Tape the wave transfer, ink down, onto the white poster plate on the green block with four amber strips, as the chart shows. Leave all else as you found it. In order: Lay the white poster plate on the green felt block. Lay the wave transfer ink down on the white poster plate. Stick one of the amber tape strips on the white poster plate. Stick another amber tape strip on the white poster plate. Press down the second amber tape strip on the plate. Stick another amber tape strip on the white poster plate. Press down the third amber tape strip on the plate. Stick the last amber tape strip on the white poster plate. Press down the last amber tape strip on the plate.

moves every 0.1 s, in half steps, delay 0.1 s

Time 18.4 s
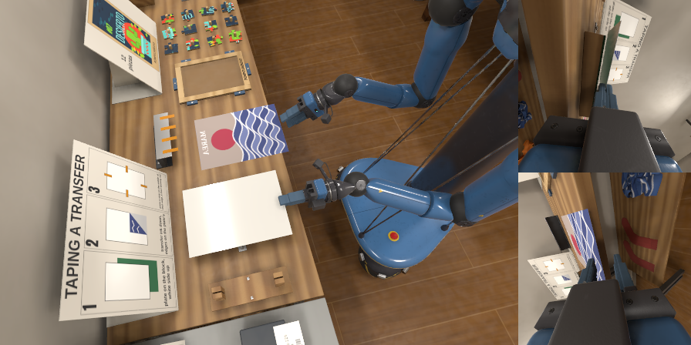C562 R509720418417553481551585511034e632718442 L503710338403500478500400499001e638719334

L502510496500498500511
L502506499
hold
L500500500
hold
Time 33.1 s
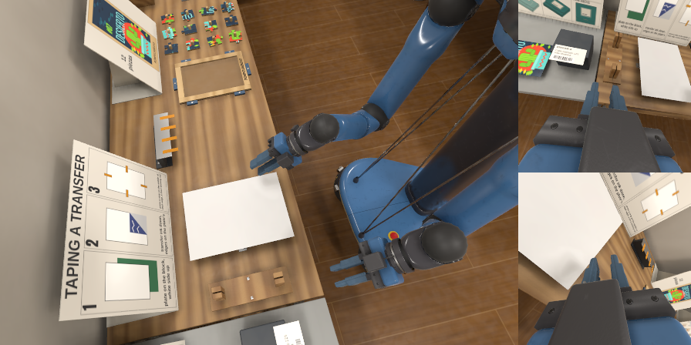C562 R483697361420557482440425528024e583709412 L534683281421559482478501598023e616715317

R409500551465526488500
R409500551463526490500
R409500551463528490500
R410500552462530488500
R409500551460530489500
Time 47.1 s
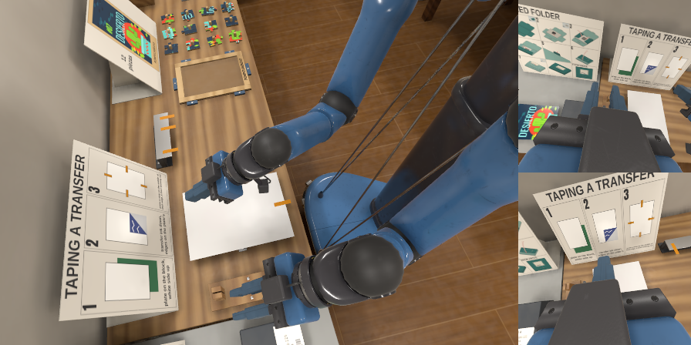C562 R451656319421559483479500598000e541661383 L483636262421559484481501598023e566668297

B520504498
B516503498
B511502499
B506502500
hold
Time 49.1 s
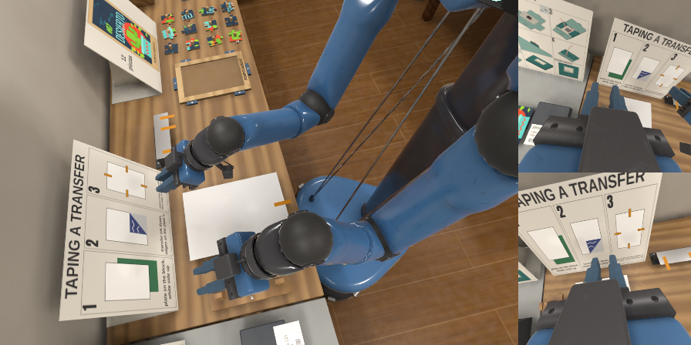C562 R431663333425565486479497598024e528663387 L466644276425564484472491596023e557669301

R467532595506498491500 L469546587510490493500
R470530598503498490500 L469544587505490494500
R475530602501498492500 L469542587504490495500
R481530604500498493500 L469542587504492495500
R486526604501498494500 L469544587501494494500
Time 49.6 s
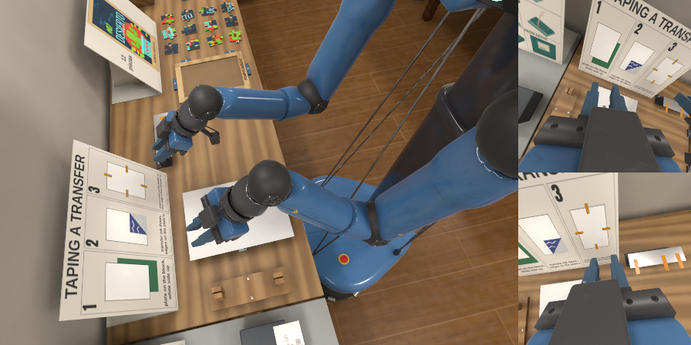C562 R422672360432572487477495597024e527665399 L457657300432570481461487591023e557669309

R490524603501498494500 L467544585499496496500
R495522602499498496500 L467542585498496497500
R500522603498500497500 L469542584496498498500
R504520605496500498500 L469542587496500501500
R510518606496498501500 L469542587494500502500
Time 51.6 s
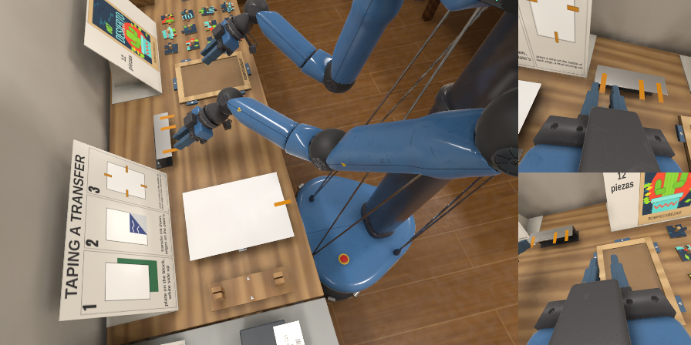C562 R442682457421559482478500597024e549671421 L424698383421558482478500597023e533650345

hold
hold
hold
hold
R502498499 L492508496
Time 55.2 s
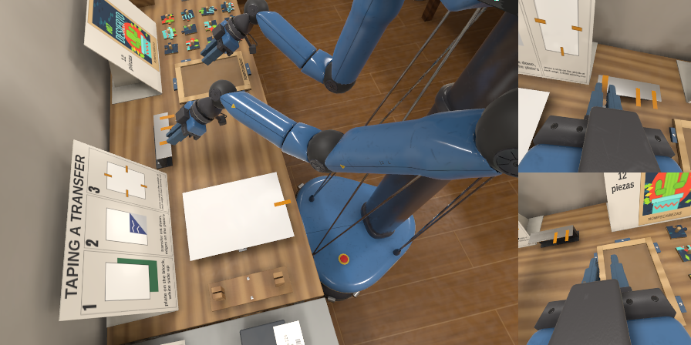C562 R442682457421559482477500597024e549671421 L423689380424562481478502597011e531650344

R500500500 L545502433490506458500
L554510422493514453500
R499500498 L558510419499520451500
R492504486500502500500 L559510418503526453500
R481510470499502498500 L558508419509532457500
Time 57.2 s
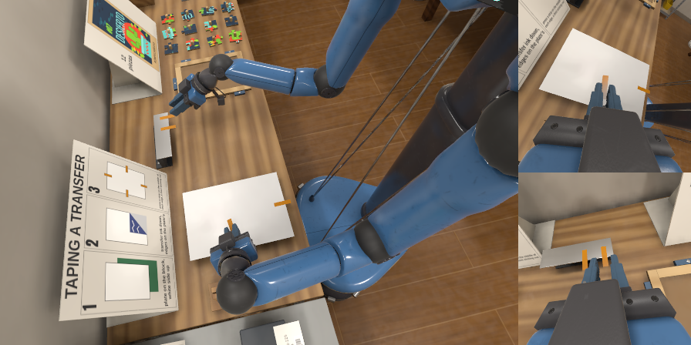C562 R416698417421559483478500598024e541670416 L474689310483567572593487535011e554668298

L519532469511520526500
L512554482506510515500
L504570495
L500566500
L500552500
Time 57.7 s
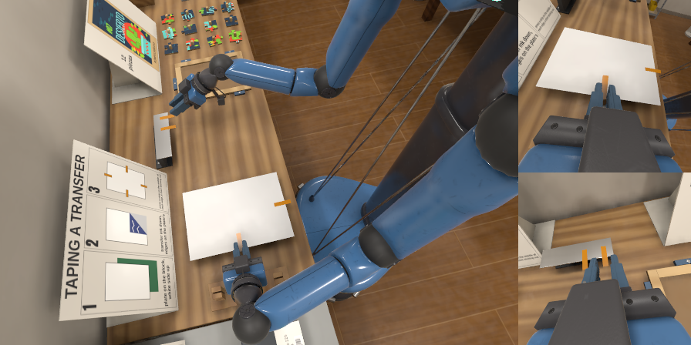C562 R416698417421559483478500598024e541670416 L477702304482558580597500523011e558669296

L500528500
hold
hold
hold
hold
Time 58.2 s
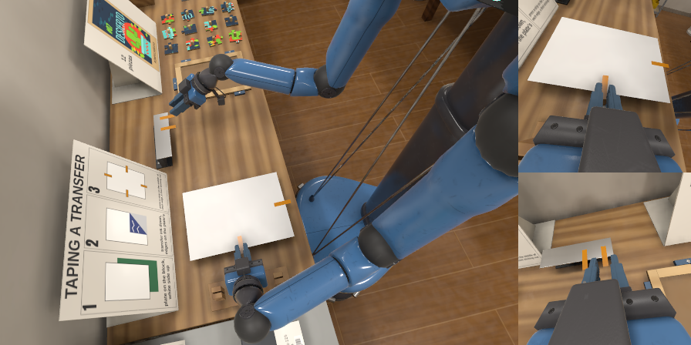C562 R416698417421559483478500598024e541670416 L477707304481558579597500523011e558669296

L501506502
L501512502498502501500
L503514500
L502514499499500498510
hold
L500502500
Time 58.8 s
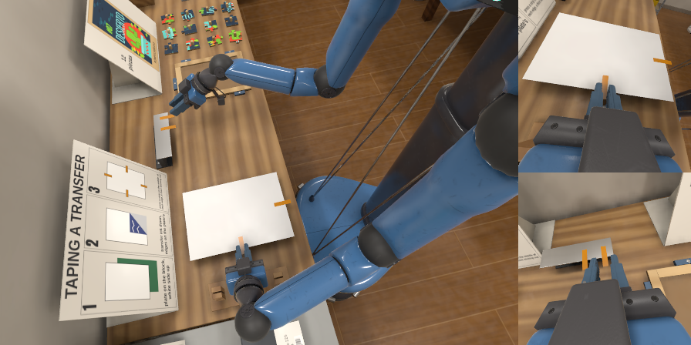C562 R416698417421559483478500598024e541670416 L478711304482559579598500522011e558669296

hold
hold
hold
L500496500
L501484502
L501472504500500500479
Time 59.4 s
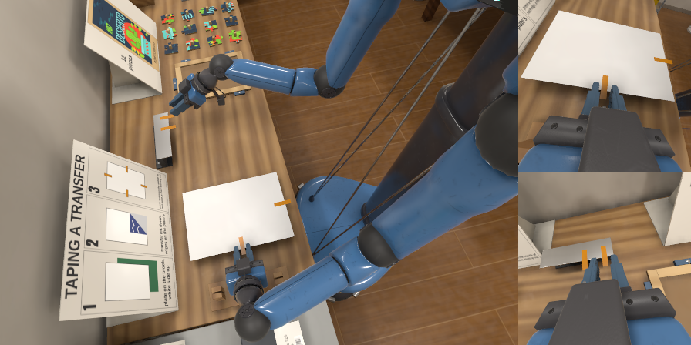C562 R416698417421559483478500598024e541670416 L478711304482559579597500522021e558669296

L497476517
L493488527
L493500532
L494506529
L497510517
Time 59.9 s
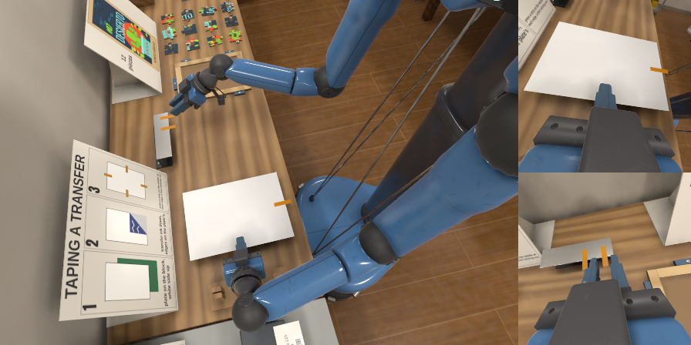C562 R416698417421559483478500598024e541670416 L476706309482559579598500522000e558669298

L499514506
L500514500
L500512500
hold
hold
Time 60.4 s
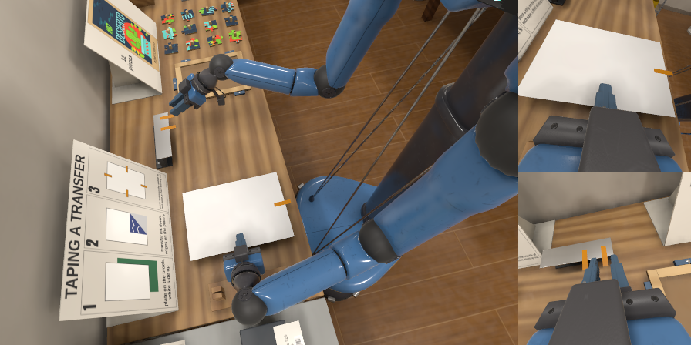C562 R416698417421559483478500598024e541670416 L476709311482559579598500522000e559669299

L500494500
R499500498 L500482500
L500466500
L502458499
L502462499
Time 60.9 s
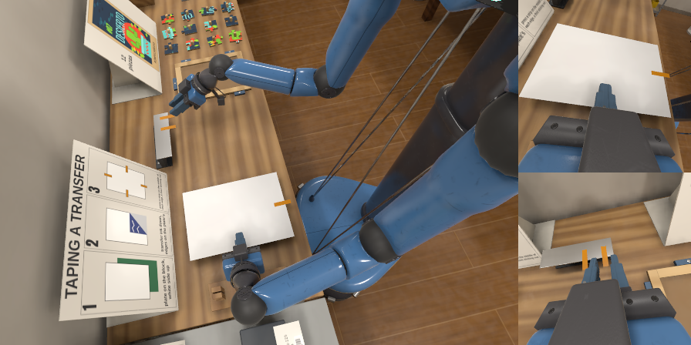C562 R416698416421559483478500598024e541670416 L476706311482559579597499522000e559669299

L501470502
L500484500
L500496500
hold
hold
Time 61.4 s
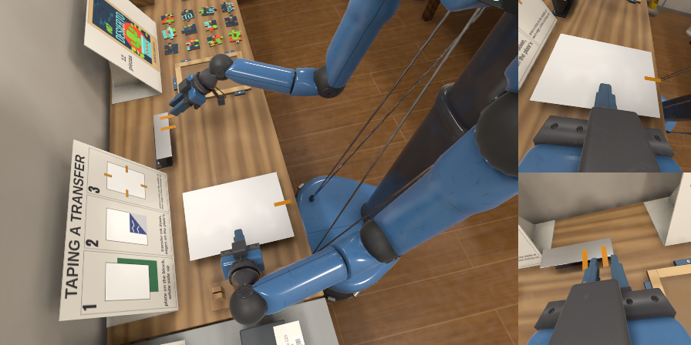C562 R416698417421559483478500598024e541670416 L476699311482559579597500522000e559669299

R490512497498500501500
R482524496
R481524494
R485520496
R493512497
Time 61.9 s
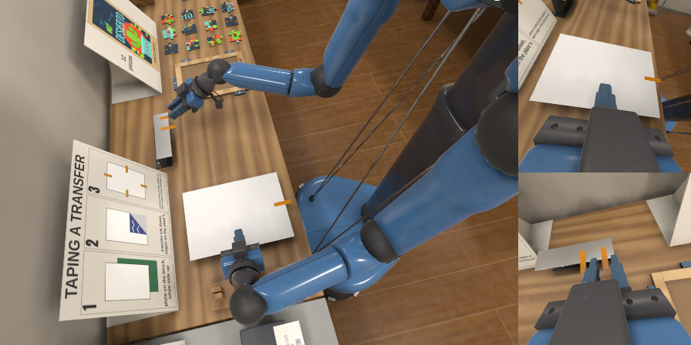C562 R413702416421558482478500598024e539670416 L476699311482559579597500522000e559669299

hold
hold
R501498502500500500486
hold
R500500500
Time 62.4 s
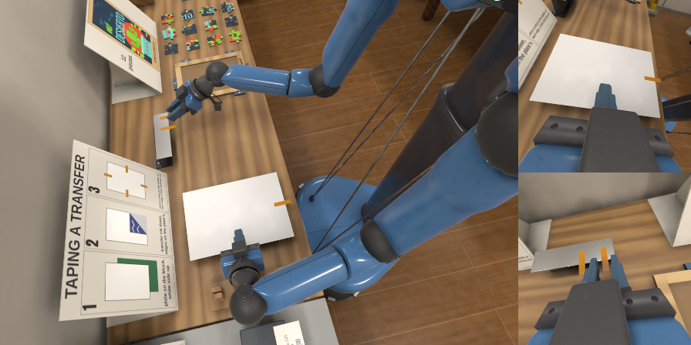C562 R412703415421558482478500598024e538670416 L476699311482559579597500522000e559669299

hold
hold
R500500500500500500497
hold
hold
hold
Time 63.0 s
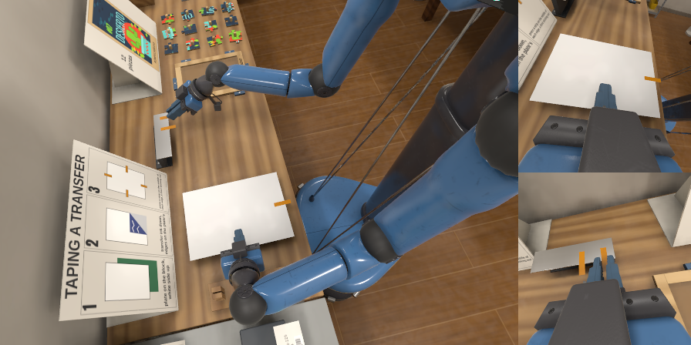C562 R412704415421558482478500598012e538670417 L476699311482559579597500522000e559669299

hold
R506480501 L500478500
R512462499500498497500 L500456497498498501540
R522458486502490496500 L510440486498490501540
R533468471503480493500 L521436478497482500540
R545484450505468489500 L528450467496474498540
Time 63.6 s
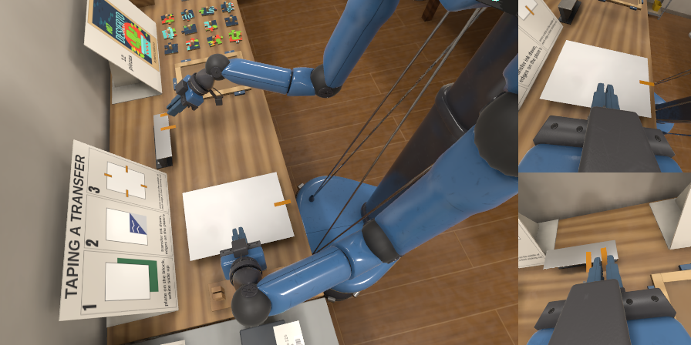C562 R416697413423561479473500596012e539670416 L477689309478560577596500528012e560670299

R554498434505456487500 L534470461496468498531
R558504426504450485500 L536478462498464497500
R560504425503448488500 L537478466499464498500
R560504425501448492500 L538476468497464500500
R559504428500446493500 L539474469497466500500
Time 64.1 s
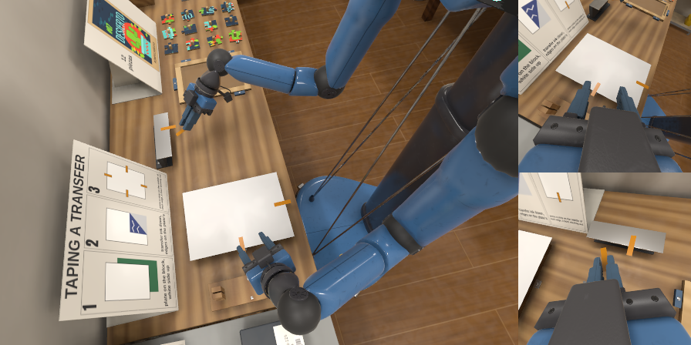C562 R431696395446570453435501576012e541670416 L487681299456563564582500557050e572672304

R559504431498446494500 L540470474499466498500
R559502431497446495500 L538470478499466498500
R560502432494446499500 L532474482500474500500
R558500434493446500500 L522482489500482500500
R557500435491446501500 L511490495
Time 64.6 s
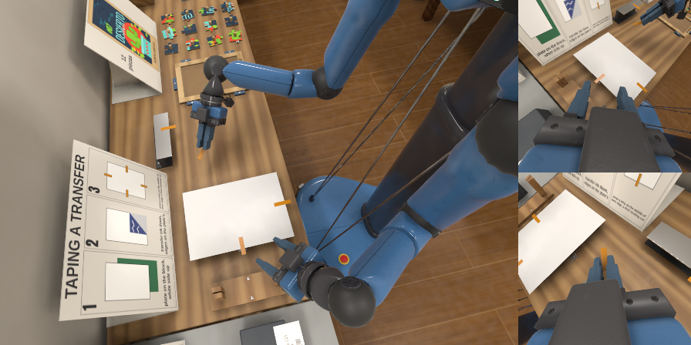C562 R448697376478569431406505535012e539670415 L497673293440564548562500578050e584672312

R555500439490448503500 L503498498500498500500
R555502439488448504500
R552502443486452505500
R545516453488460504500
R534532466491470504500
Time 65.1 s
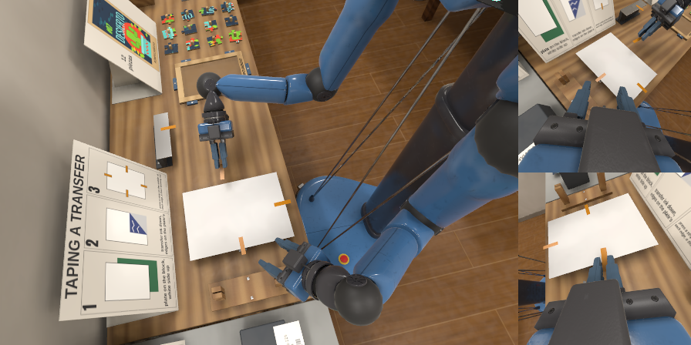C562 R462698359511561422401502487012e535669412 L498673292439564546561500580050e585672314

R519542482494484502500
R505542497
R500526500
hold
R501502502
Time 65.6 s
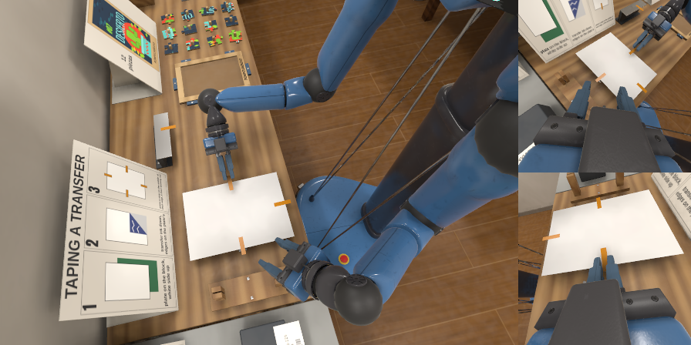C562 R466707356519559421403501477012e534669411 L498673293439564546561500580050e585672314

hold
hold
R497506500
R497514500
R499516498500500503500
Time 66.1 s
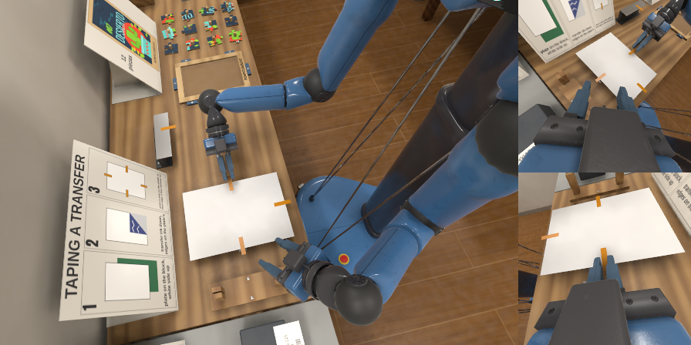C562 R466708356519559421403501477012e534669411 L498673293439564546561500579050e585672314

R500514500500500503510
R500508500
hold
R500500500
hold
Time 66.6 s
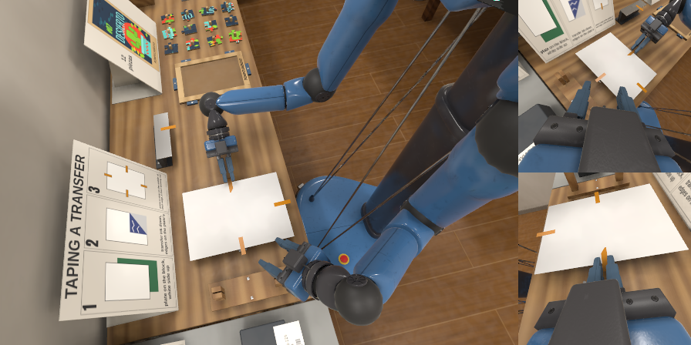C562 R465711356518559421403500477015e534669411 L498673293439564546561500579050e585672314

hold
R500496500
R500484500
R502472496500500500479
R506478484
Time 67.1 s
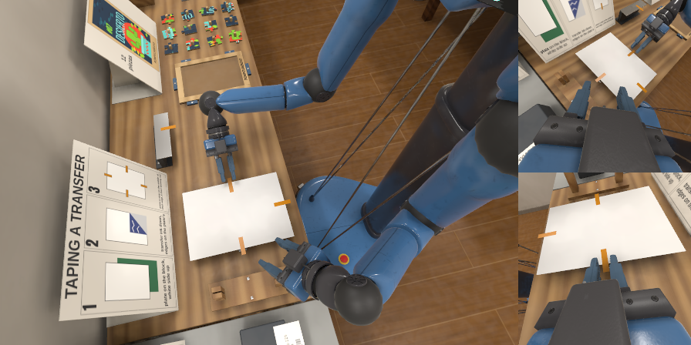C562 R465708356518559421403499477022e534669411 L498673293439564546561500579050e585672314

R507488473
R507498468
R506504471
R503510483
R501514494
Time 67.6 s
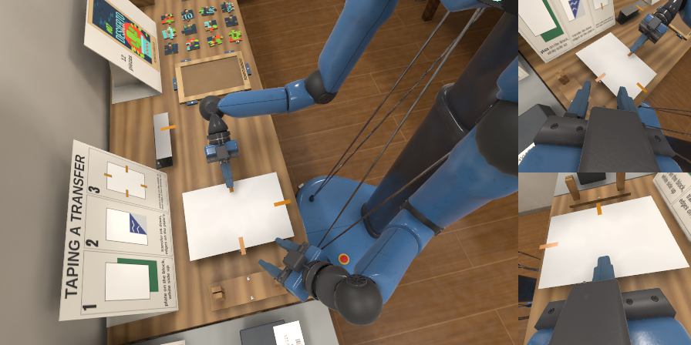C562 R467707349518559421403500477000e535669410 L498673292439564546561500580050e585672314

R500514500
R500512500
R500508500
R503504500
R503494500
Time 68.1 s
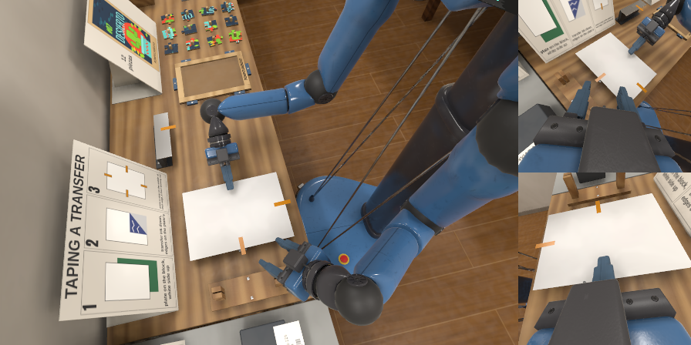C562 R467709348518558421403499477000e535669410 L498673293439564546561500579050e585672314

R500480500
R500468500
R500468500
R503480500
hold
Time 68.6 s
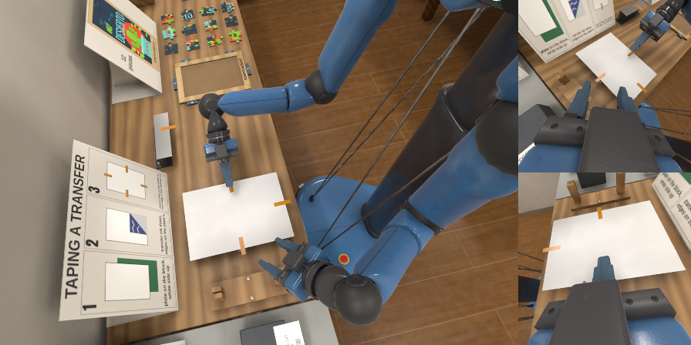C562 R467703349518559421403500477000e535669410 L498673293439564546561500579050e585672314

R500500500
hold
hold
hold
R498478501
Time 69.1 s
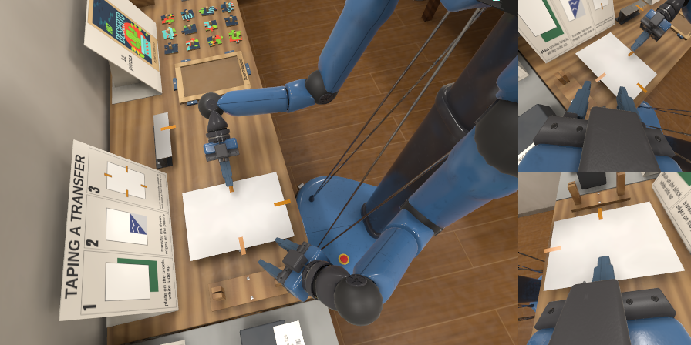C562 R467703349518559421403500477000e535669410 L498673293439564546561500579050e585672314

R496460505503502498524
R484456516513510491500
R469462532520518483500
R456482549530526476500
R444500560536534472500
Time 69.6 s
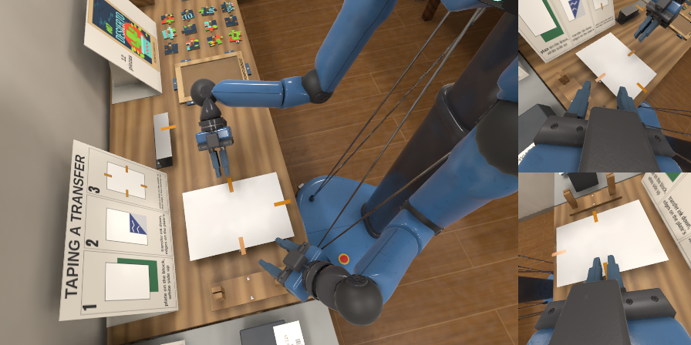C562 R462694354516566427401510488021e532668409 L498673292439564546561500579050e585672314

R441508565539540469500
R439508569541544471500
R439508569543546474500
R440506568541546475500
R441506569541548478500
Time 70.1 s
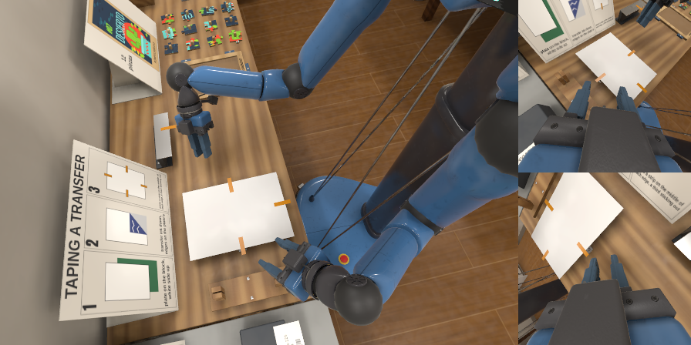C562 R446696372512586450412533535024e518662410 L498673293439564546561500580050e585672314

R441506569542548480500
R441504569542548482500
R441504569540550484500
R443504568539550486500
R443502565540548491500
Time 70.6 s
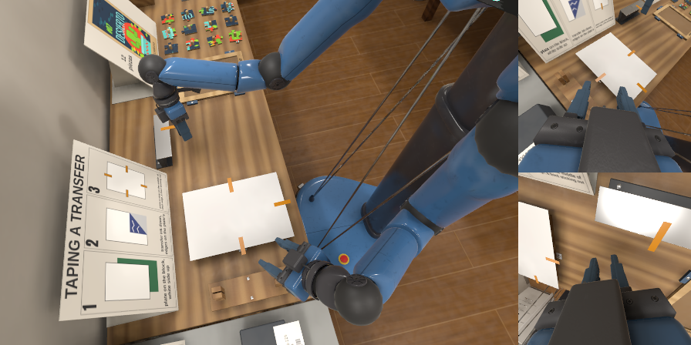C562 R429698391513597480446524581024e502652409 L498673293439564546561500580050e585672314

R452500557535540494500
R463500544526532496500
R473500531519524499500
R482500520513516501500
R493500510507506500500
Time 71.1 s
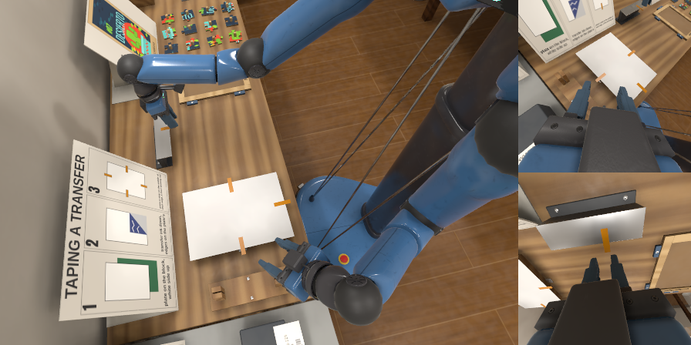C562 R419698404515599502476502597024e490640409 L498673293439564546561500580050e585672314

hold
hold
R502512499
R503524500
R503528500498502501500
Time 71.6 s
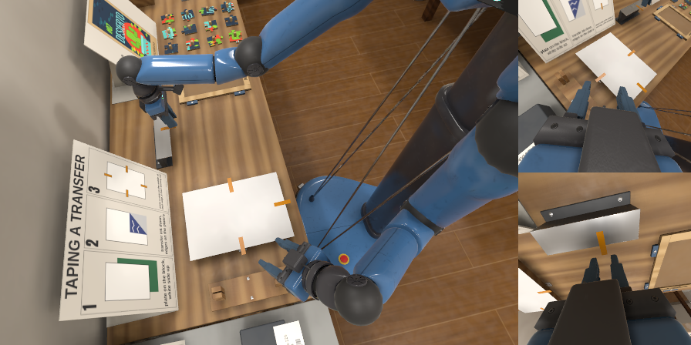C562 R418700405515599504478500597024e489639409 L498673292439564546561500579050e585672314

R503526500
R504522502
R503518500
R502510499
hold
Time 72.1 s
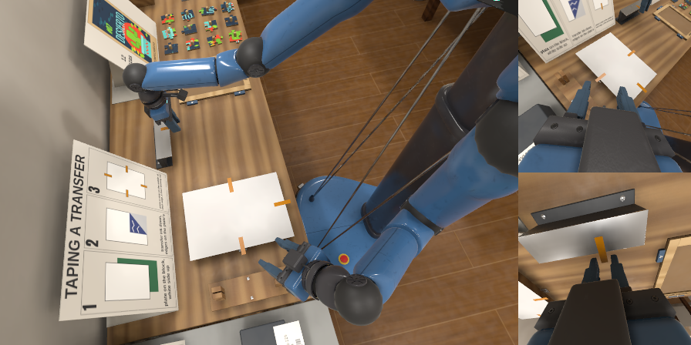C562 R419706405515599503479500598024e489640409 L498673293439564546561500579050e585672314

hold
R500500500500500500486
hold
hold
R501498502
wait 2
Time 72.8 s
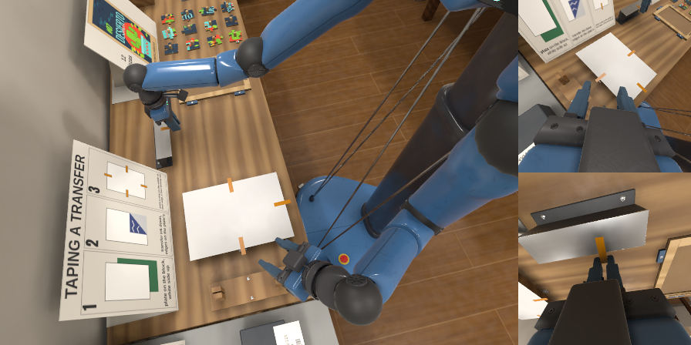C562 R419706405515599503479500598012e489640409 L498673293439564546561500579050e585672314

R500500500500500500497
hold
hold
R503480500
R507460500
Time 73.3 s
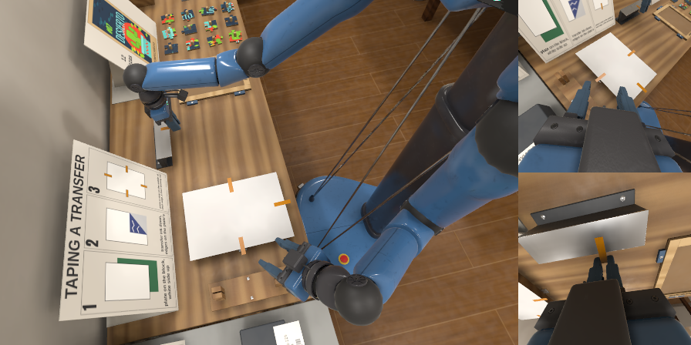C562 R419706405515599503479500598012e489640409 L498673293439564546561500579050e585672314

R509446499500496500500
R511444495500492500500
R510462483498480501500
R507486468497466502500
R506498454494452502500
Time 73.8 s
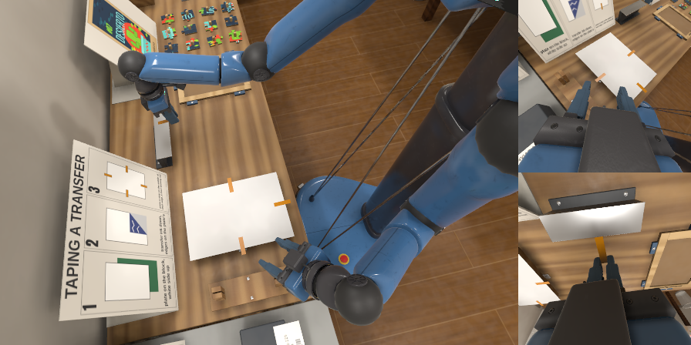C562 R421694402513599504467501595012e492643408 L498673293439564546561500579050e585672314

R506502444494440502500
R507502438495432503500
R508500433493430505500
R510500431493428505500
R508502433495426503500
